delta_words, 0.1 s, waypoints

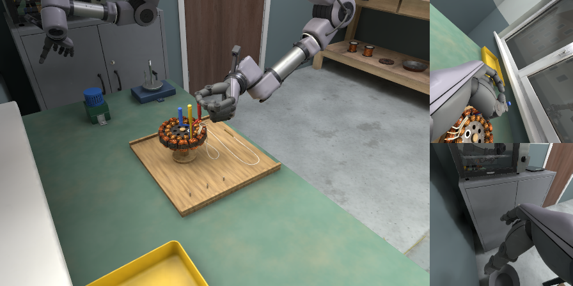R -635 413 1154, -57 82 6, 10 0 99, 96, tips 15 -12 123, 26 105 124, 5 106 125, -16 106 122, -40 102 103. L -42 349 642, -90 1 -44, -43 -18 89, 0, tips 16 -37 108, 21 -54 109, 5 -44 74, -11 -40 65, -27 -38 59. Base. Camera 556, 0 58 81, 100 0 0

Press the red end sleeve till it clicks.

R right 0 ccw 1 tipright 1i500500500m500500500r500500500 L right 1 down 9 tipaway 1 open 1t500498499i500502499m500500500r500500500l500500499 B500500500
